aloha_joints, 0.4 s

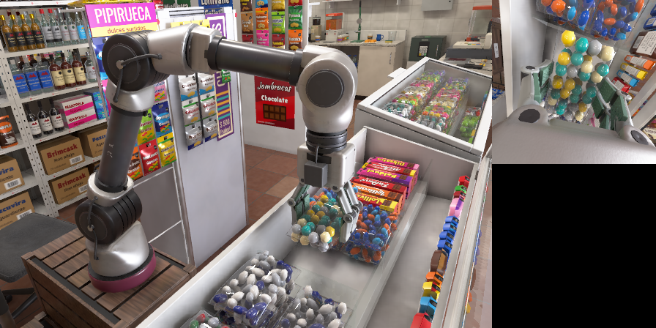R joints 74 19 81 0 79 -74, 352 -636 1164, 0 -1 -100, 1 -100 1, 76. Camera -135 -838 1520, 73 55 -42, 58 -81 -6
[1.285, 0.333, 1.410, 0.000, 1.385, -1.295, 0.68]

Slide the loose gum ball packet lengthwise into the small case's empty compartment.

[1.287, 0.344, 1.510, 0.000, 1.275, -1.297, 0.65]
